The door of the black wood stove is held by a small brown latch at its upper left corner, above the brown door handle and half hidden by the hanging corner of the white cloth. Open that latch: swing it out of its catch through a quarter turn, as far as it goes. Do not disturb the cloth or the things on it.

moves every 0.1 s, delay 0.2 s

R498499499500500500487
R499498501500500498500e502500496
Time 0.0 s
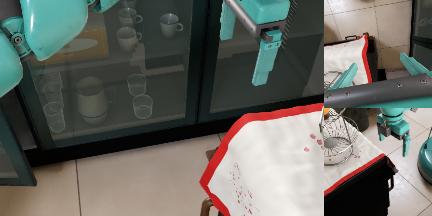C546 R536598368500600500468500595110e494533333

R498500500499500496500e502499491
R494506496498501496500e501504488
R491512492496501494500e497520487
R489514492496501492486e492529487
R487514494497501491500
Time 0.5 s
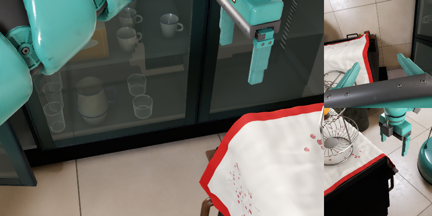C546 R535600368505600497469504595097e494533330

R488516494496501490487
R486519492494500488500
R486519493494498486487
R489514498496496489500
R494507502498496493500
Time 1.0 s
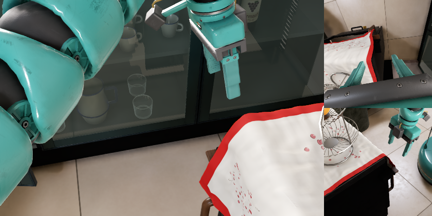C546 R529609364525596489472518594060e486545324

R496504499499499496500
R497501498500500497500
R497500501501500496500
R496503498500500496500
R494508493499500496500e446584539
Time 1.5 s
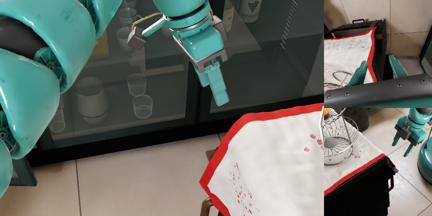C546 R526613363536593487471524593057e479548322

R493507489498500496500e444568538
R491515482497503496500e445557532
R488532475495504496486e447558526
R486541473493502493500e440562524
R483539476492499490500e433560523
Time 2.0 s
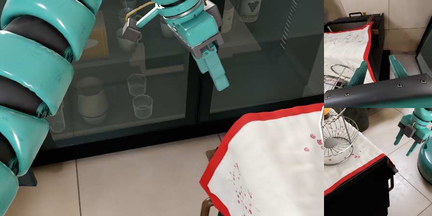C546 R526608367543590491469524592057e469564330

R482532481492496487500e432553520
R483528485491494484487e433550515
R485525489491492483500e441550511
R488521492491490483500
R489519494491489483500
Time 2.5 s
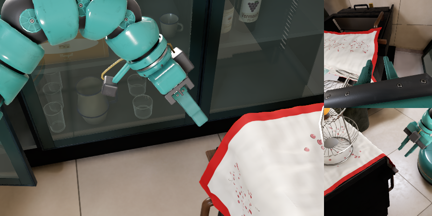C546 R519624358560579485470539587030e440589338

R490518495491489484500
R491518496490488485500
R493516497490488486500e473544483
R494516498490488486500e479543481
R496513499490488487500e483535480
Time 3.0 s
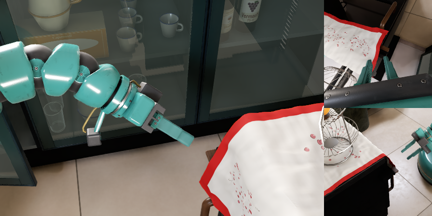C546 R514635355581558488467560573030e417609335

R496514498489489488500e484531479
R497510499489489487500e487529479
R498512498489489488500
R499510499488489489500
R501509500488489489500
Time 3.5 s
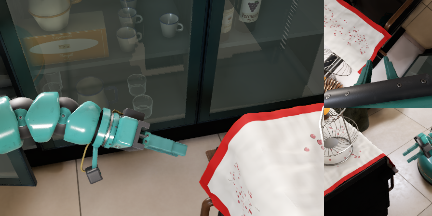C546 R513642354592538496470578555030e409628325

R501509500488490489500
R503507501487490488500
R504506501487491489500
R504506502487491489500
R504505503486491489500
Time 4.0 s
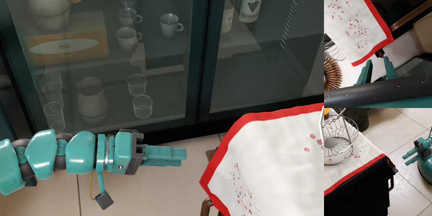C546 R514647354598519508480593531030e408641313

R505504502486492490500
R505503501489493491500
R504502502492495493500
R502500502494497495500
R501499501497498497500
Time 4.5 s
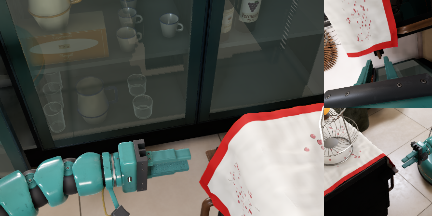C546 R517650355598502521497600504030e414650303

hold
hold
R500499500499500500500
hold
R501500500500500500500
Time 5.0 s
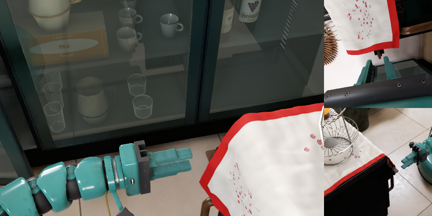C546 R518650355597500524500600500030e416652300

R505501501
R510501503
R516501504
R519501505
R518500505
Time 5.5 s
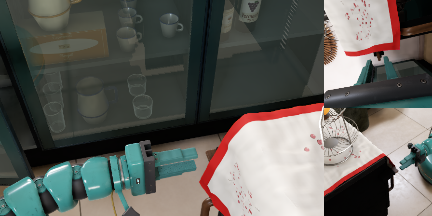C546 R521650356597500523500600500030e418652301

R514499504
R510500502
R506500501
hold
hold
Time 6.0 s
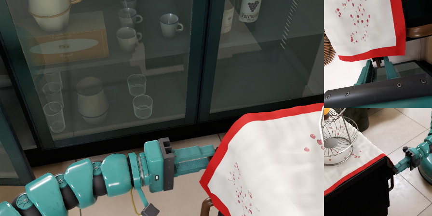C546 R529651358597500524500600500030e427651303

hold
R500499501500500500470
hold
R499499500
hold
hold
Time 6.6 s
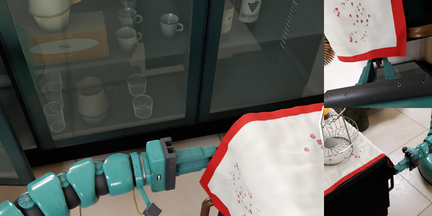C546 R530651358597500524500600500015e427650304

hold
R499499500502500500500
R499499500508500502500
R499499500516500504500
R499498500526500506500
R499497500534500508500
R499497499539500509500e499499500
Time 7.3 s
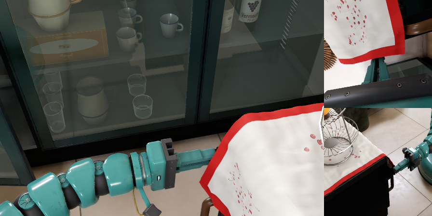C546 R530650358597500524497599511008e427651304

R499497499541500509500
R499497498542500509500
R499497498542500510500
R499497498542500510500
R499497498539500509500
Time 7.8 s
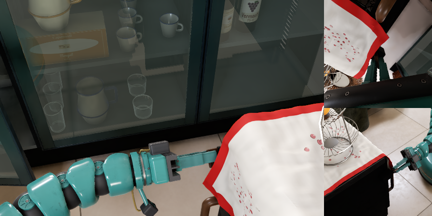C546 R530650358597500524483568571008e428651303

R499498498534500508500
R499498498527500506500
R499498498519500504500
R499498498512500502500
R499498498506500501500
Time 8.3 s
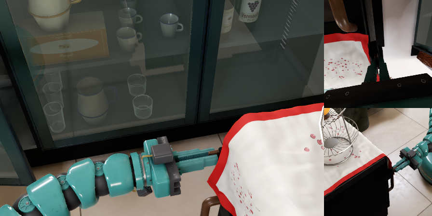C546 R530649357597500524476509597008e429651301

hold
hold
R499499500500500500500
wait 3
R499499500500500500511
hold
hold
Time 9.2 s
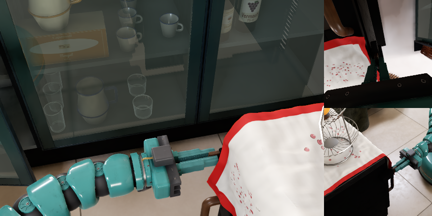C546 R530649357597500524476500597008e429651301

hold
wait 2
R499499500
R493498498502500500500
R486498496503500500500
R474499494
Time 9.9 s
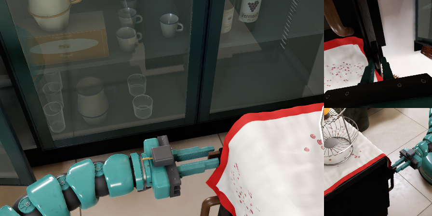C546 R530649357597500524476500597019e429651301

R465500492500500500540
R459500491499500500540
R459499491500501499540
R467501492500501499540
R478499495500500499526
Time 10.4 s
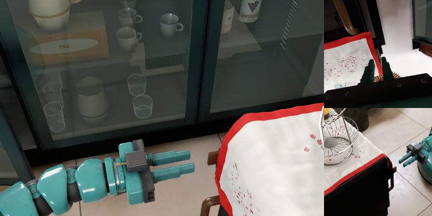C546 R518649354597500524476497597019e417653296

R488499498
hold
hold
hold
hold
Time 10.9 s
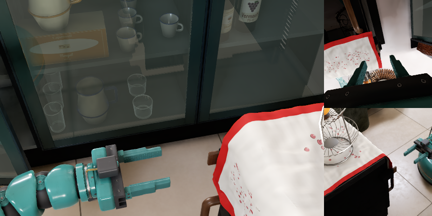C546 R505649351597500524476497597060e409654291

hold
hold
hold
R499499500
hold
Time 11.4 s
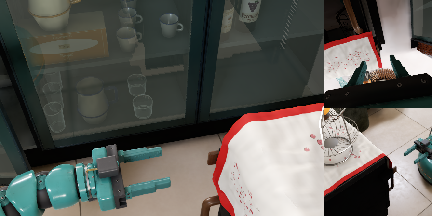C546 R505649351597500524476497597060e409654291

hold
hold
hold
hold
hold
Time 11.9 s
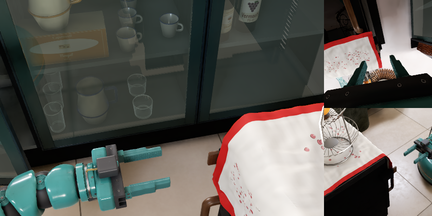C546 R505649351597500524476497597060e409654291

done
